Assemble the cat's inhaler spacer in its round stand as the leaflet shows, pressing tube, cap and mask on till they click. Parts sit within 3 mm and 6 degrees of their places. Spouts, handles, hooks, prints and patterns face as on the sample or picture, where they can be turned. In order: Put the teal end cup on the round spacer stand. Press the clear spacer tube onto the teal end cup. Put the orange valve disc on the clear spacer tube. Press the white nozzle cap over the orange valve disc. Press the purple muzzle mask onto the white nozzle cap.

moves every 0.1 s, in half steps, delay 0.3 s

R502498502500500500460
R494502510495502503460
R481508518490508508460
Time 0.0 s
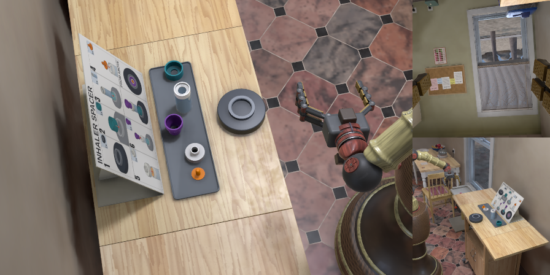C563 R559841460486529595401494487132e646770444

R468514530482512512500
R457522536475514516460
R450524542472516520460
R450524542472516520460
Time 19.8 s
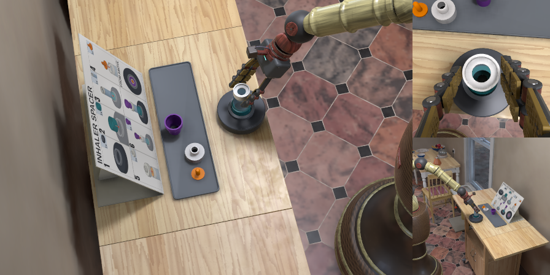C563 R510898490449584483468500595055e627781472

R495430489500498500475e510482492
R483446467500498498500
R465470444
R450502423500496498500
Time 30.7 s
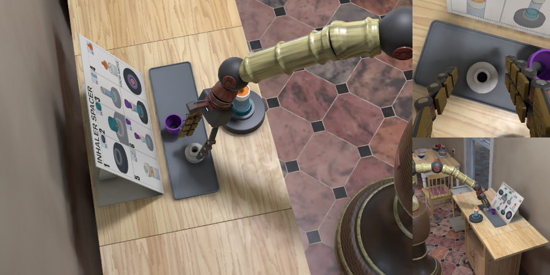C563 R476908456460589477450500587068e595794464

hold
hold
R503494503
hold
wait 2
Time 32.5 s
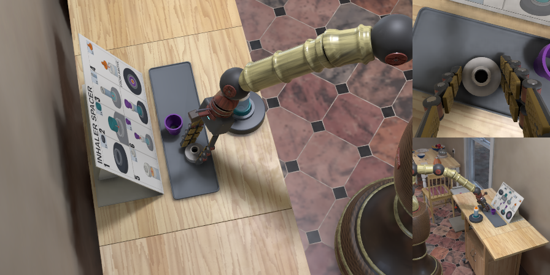C563 R476919457459588477450500587054e592800464

hold
hold
hold
R502482502
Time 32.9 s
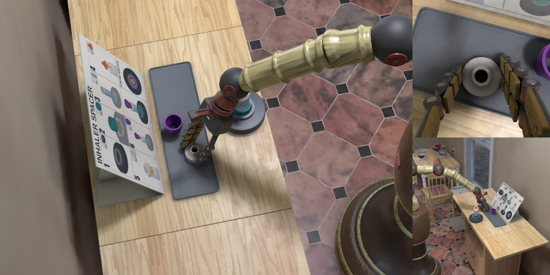C563 R476919457459588477450500587054e592800464

R505464503
R513440514
R524424524
R537414537
R545414547
R551418554
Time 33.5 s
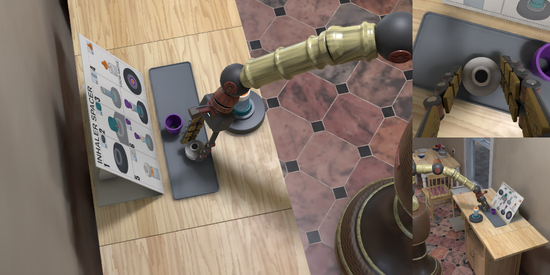C563 R477911458459588477450499587054e597793465

R554422558
R558428561
R561434563
R561442564
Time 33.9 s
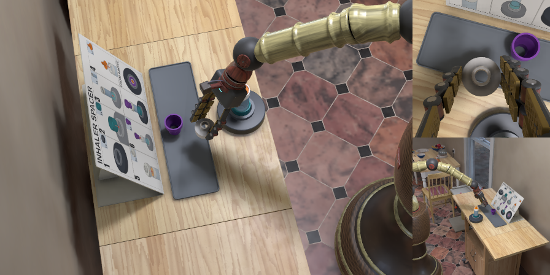C563 R486893468459588477450499587054e609782468

R558450561
R548468551
R534486536
R521500520
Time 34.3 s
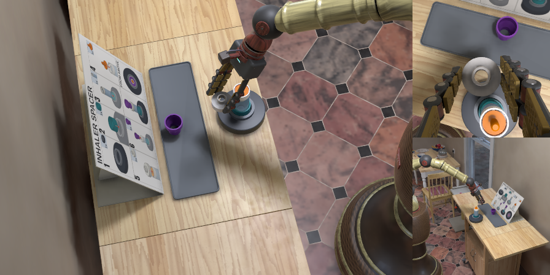C563 R497882479459588477450499587054e618776470

R508502508500500498500
hold
R502498500
hold
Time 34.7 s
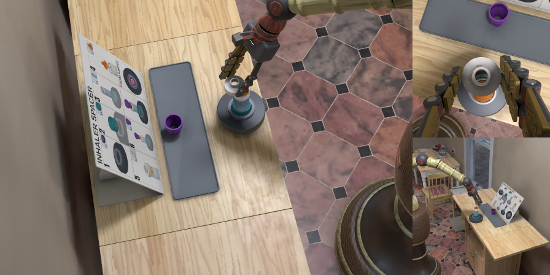C563 R504878487459588477450500587054e623773472

hold
hold
hold
R502498500
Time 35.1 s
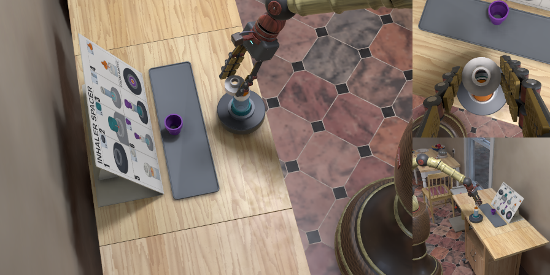C563 R504878487460589477450500587054e622773473

hold
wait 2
R516500507
R527504512
R528512514
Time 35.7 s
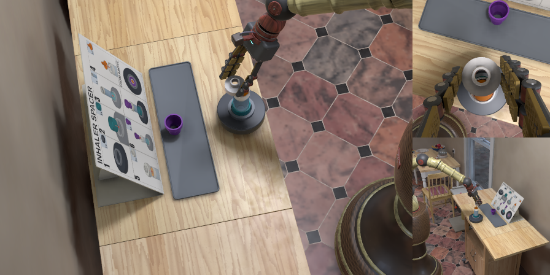C563 R504879487460589477450500587054e622773473

R521522512
R511526506
R504524501
R502520500
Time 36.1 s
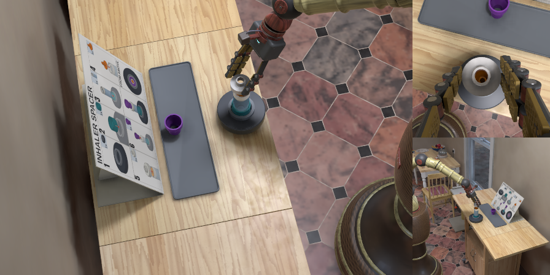C563 R509882490460588477450500587054e624773473

R502518500
R502516500
R502516500
R504518499
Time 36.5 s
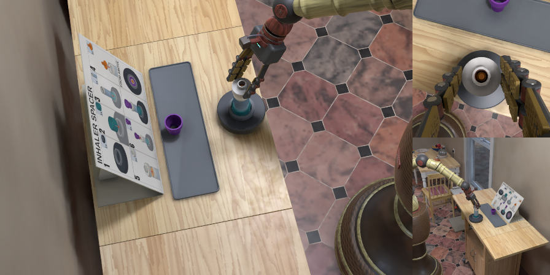C563 R509887490460589477450500587054e623774474

R506518499
R505520497500500500500
R507530496
R507538496
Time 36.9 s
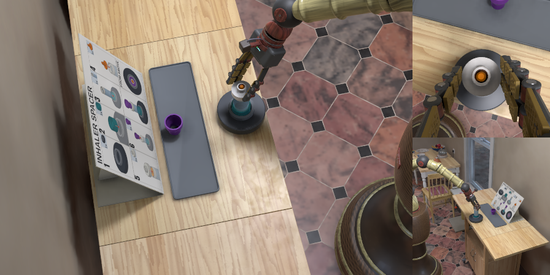C563 R509890490459588477450500587054e622776474

R507542494
R507544494
hold
hold
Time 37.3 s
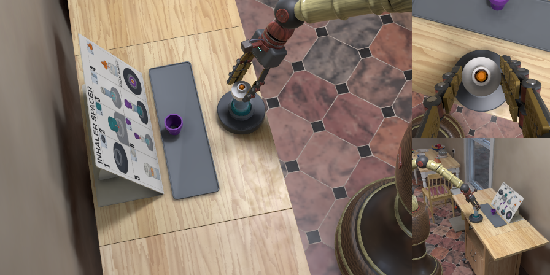C563 R509890490458588477450499587054e622777474

hold
R507530496
R507520496499500494510
R506508499499500494507
R506500499499500496510
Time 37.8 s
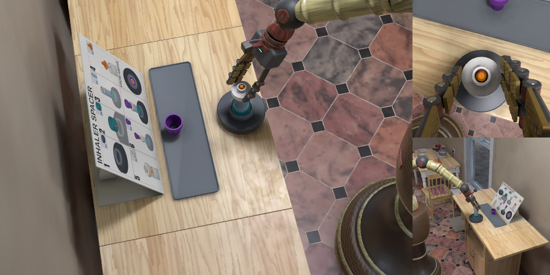C563 R509891490457588477450499587054e621777475

R508498498
hold
hold
R504492499500500500504
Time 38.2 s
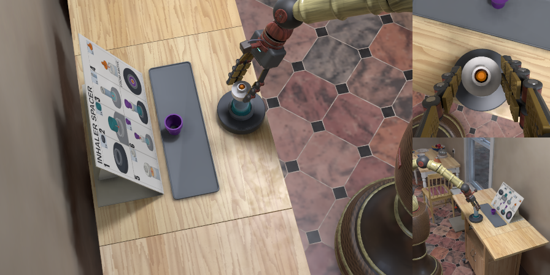C563 R509892490459588476450500587058e621777475

R502480500
R500468498500502500500
R489462496
R476470491498502502500
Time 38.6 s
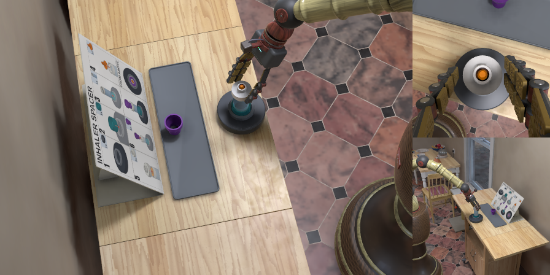C563 R510890490459588476450500587065e622776474

R448488485498502502500
R424510480498504502500
R405524476499504504500
R402534472499506504500
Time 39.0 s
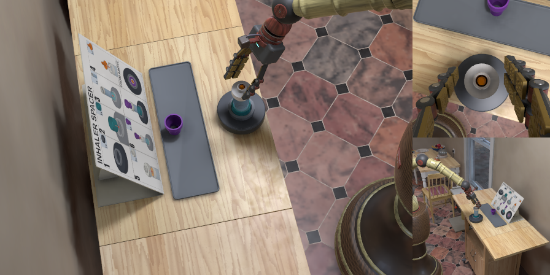C563 R506884489458588477451500587065e620775474

R401536470499506504500
R404536472499506506500
R409540475499506506500
R415540476497506507500
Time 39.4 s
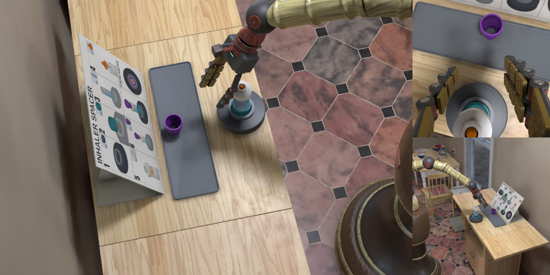C563 R488889484457587477454500589065e608781474

R433536482
R454526487499502504500
R478514493
R493506497501502504500
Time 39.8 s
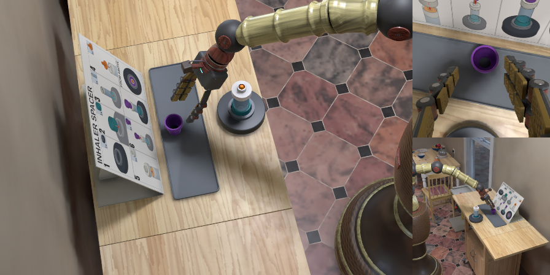C563 R468898478454586478457500590065e593792474

Re498540500
R502498502
hold
hold
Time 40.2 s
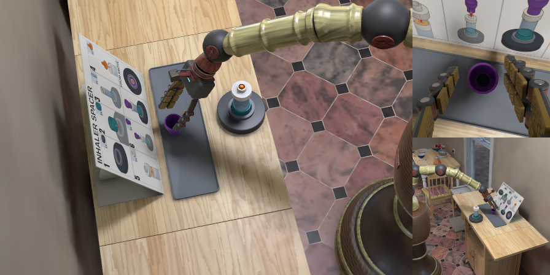C563 R461903476453585478458500591065e588797473

hold
hold
R502506500
R502518500
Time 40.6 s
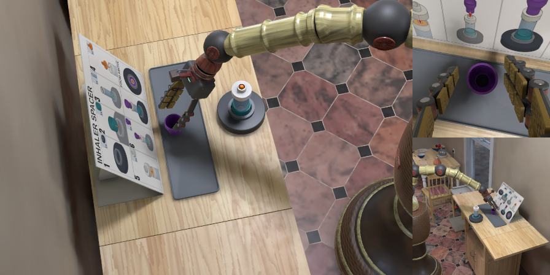C563 R461903476452585478458500591065e588798473

R502530502
R502530502500500500477
R504526501
R504516499
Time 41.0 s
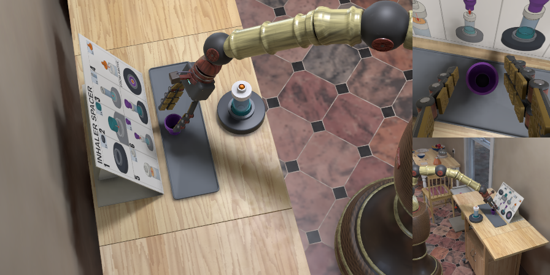C563 R461906476452585478458500591065e587799473

R504508499
hold
R502496502
R502496502500500500487
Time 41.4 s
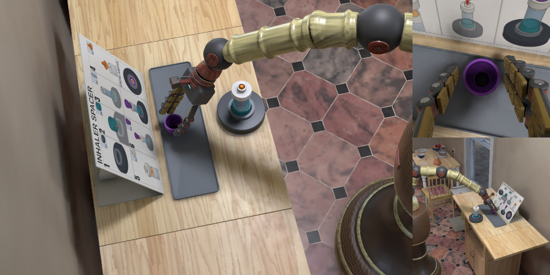C563 R461912476452585478458500591060e586802473

hold
hold
hold
hold
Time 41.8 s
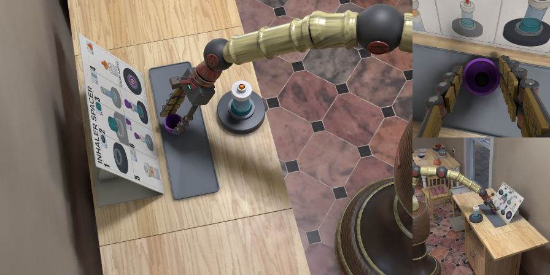C563 R461912476452585479458500591051e586802473

hold
R504482501
R509466502
R522442506
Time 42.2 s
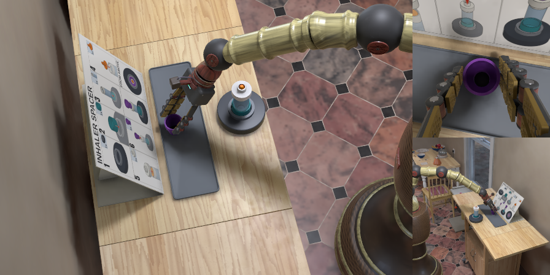C563 R461912476452585479458500591050e586802473

R539428510
R558418514
R571418517
R578422520
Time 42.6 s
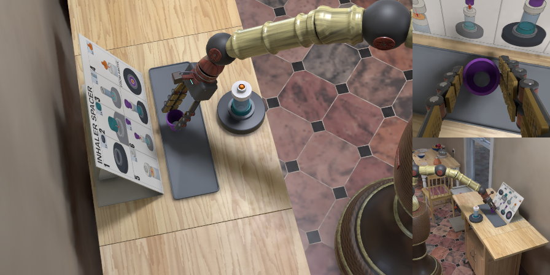C563 R464904477452585479459499591050e588798473

R580428521
R582434521
R584436521
R582440521
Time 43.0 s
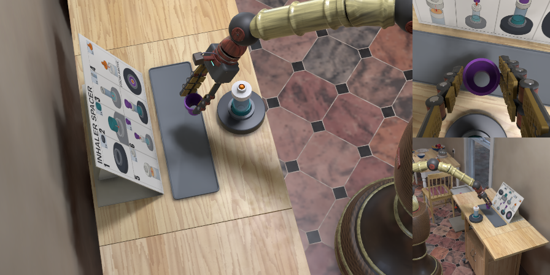C563 R479888481451585479459499591050e602784473

R580446519
R565464517
R546476513
R526490507
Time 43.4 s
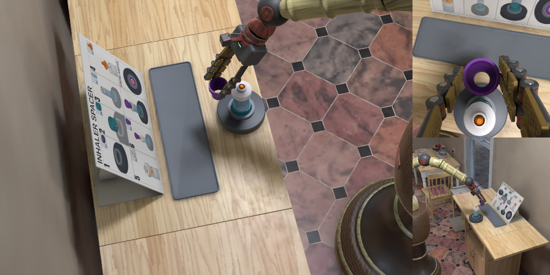C563 R498874486451585479459499591050e622771472

R513496503
R506498501
hold
hold
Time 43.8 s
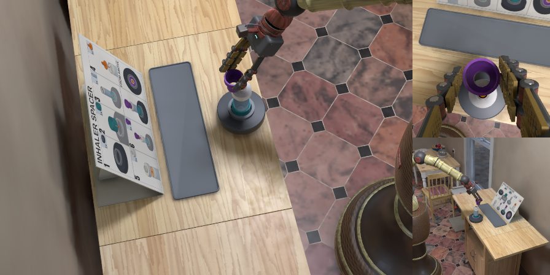C563 R504871488452585479458500591050e627768471

hold
R516500507
R525504511
R527510512
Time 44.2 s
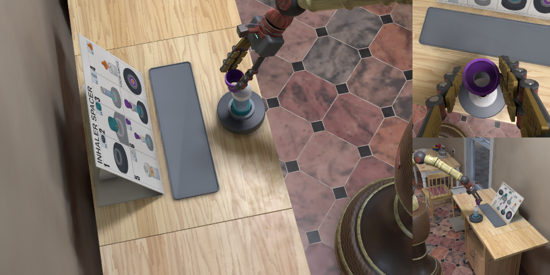C563 R504871488452585479458500591050e627768471

R523512509
R513518505
R507518503
R502518500
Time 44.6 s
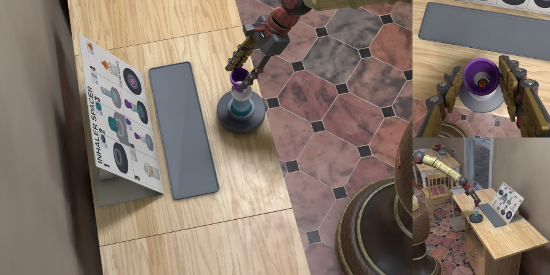C563 R509874490452585478458500591050e630768471

R502516500
R504516499
R504516499
R505522497
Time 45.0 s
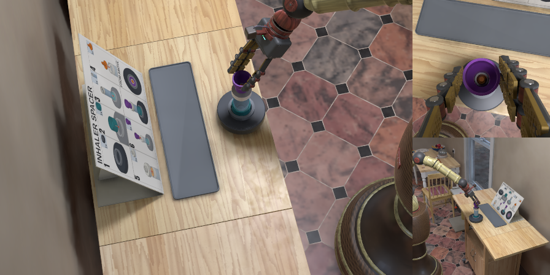C563 R509878490452585478458500591050e629769472

R505530497
R505536495
R505542495
R505544495
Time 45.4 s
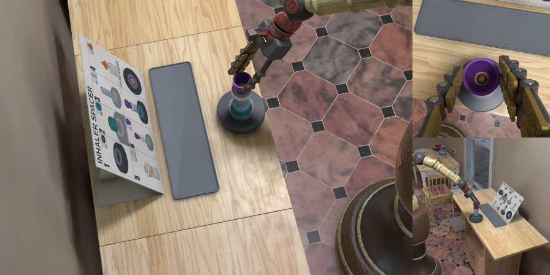C563 R509879490451585479458499591050e628770472

hold
hold
R505532497
R505522497499500494510
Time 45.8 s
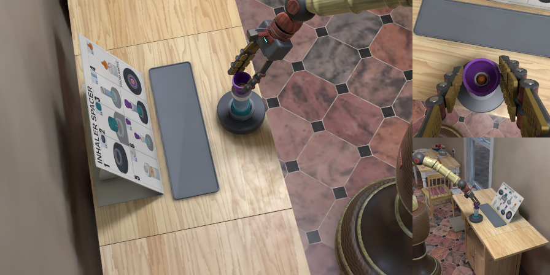C563 R509879490450584479458498591050e628770472

R506510499499500494508
R506500499499500496511
R508498498
hold
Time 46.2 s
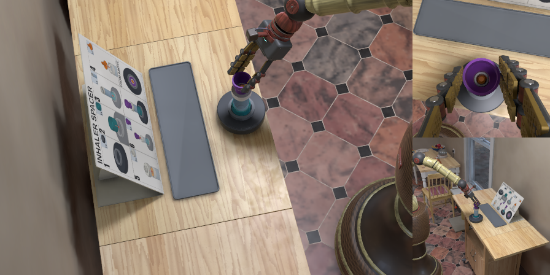C563 R509879490451585479458499591050e628770472

hold
R504492501500500500519
R502482502
R502466502
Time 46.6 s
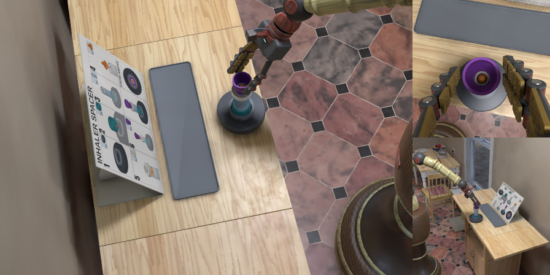C563 R510879490452585479458499591061e629769472

R509444502
R520428508
R540426516
R554436523
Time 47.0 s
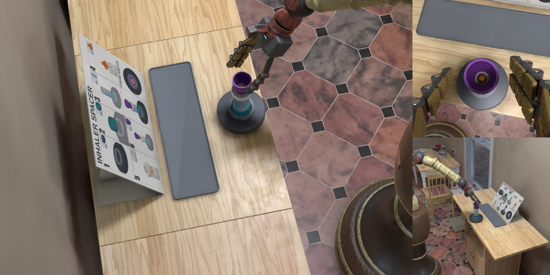C563 R510873491452585479458499591080e631767471

R552454521
R538468516
R521482510
R510492506
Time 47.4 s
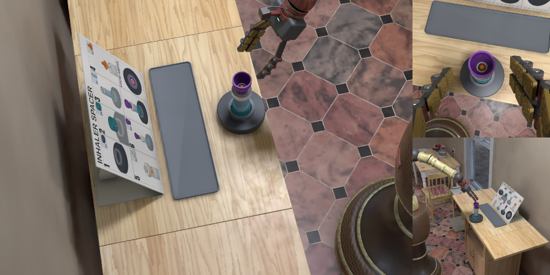C563 R518861494452585479459499591080e639762469

R505496503
hold
hold
hold
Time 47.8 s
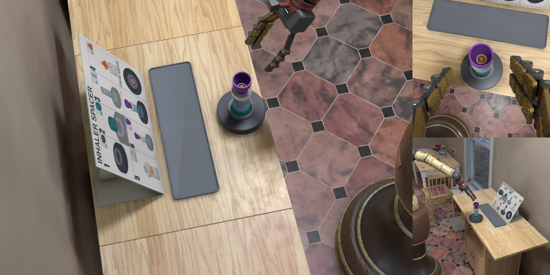C563 R522858496452585479458499591080e643760469

hold
hold
hold
hold
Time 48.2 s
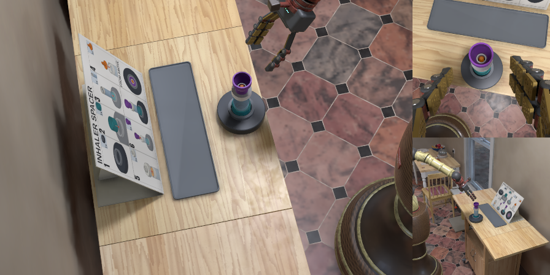C563 R522858496452585479458499591080e643760469

hold
hold
hold
hold
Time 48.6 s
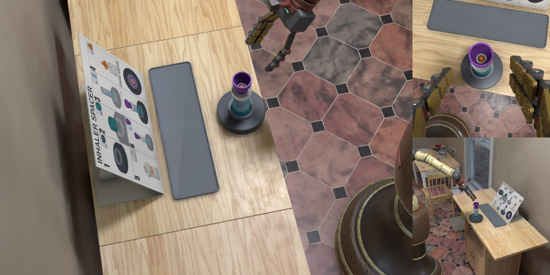C563 R522858496452585479458500591080e643760469

hold
hold
hold
hold
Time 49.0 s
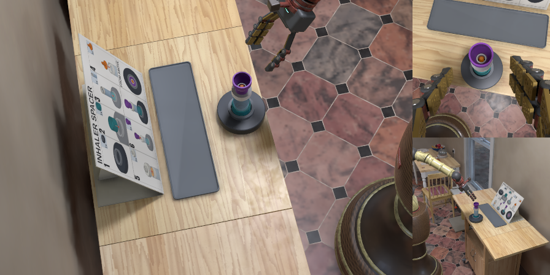C563 R522858496452585479458500591080e643760469

done
